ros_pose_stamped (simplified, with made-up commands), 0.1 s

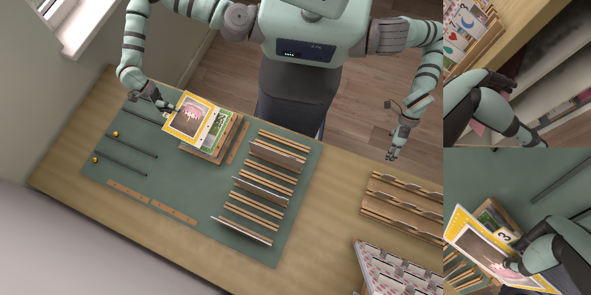R 398 -392 891, 14 98 -17, 3 -17 -98, 0, tips 13 29 105, 17 42 105, 4 44 105. L 287 383 721, -1 0 -100, -100 0 1, 81, tips 13 10 103, 18 -89 104, 3 -90 105. Base. Camera 839 -5 1832, -34 -19 -92, -26 96 -10
right_pose: {position: {x: 0.3977, y: -0.3921, z: 0.8912}, orientation: {x: -0.763, y: 0.031, z: -0.063, w: 0.643}}
right_gripper: {position: 0.0005}
right_thumb: {thumb_x: 0.0127, thumb_y: 0.0294, thumb_z: 0.1046}
right_index: {index_x: 0.0170, index_y: 0.0415, index_z: 0.1051}
right_middle: {middle_x: 0.0036, middle_y: 0.0435, middle_z: 0.1048}
left_pose: {position: {x: 0.2868, y: 0.3830, z: 0.7207}, orientation: {x: 0.707, y: -0.707, z: -0.001, w: 0.003}}
left_gripper: {position: 0.0806}
left_thumb: {thumb_x: 0.0127, thumb_y: 0.0103, thumb_z: 0.1033}
left_index: {index_x: 0.0178, index_y: -0.0890, index_z: 0.1043}
left_middle: {middle_x: 0.0034, middle_y: -0.0895, middle_z: 0.1052}
base: {forward: 0.0000, left: 0.0000, turn_left: 0.000}

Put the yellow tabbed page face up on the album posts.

right_pose: {position: {x: 0.3883, y: -0.3895, z: 0.8801}, orientation: {x: -0.749, y: 0.060, z: -0.064, w: 0.657}}
right_gripper: {position: 0.0002}
right_thumb: {thumb_x: 0.0155, thumb_y: 0.0442, thumb_z: 0.0996}
right_index: {index_x: 0.0168, index_y: 0.0371, index_z: 0.1031}
right_middle: {middle_x: 0.0038, middle_y: 0.0406, middle_z: 0.1035}
left_pose: {position: {x: 0.2870, y: 0.3830, z: 0.7206}, orientation: {x: 0.707, y: -0.707, z: -0.001, w: 0.003}}
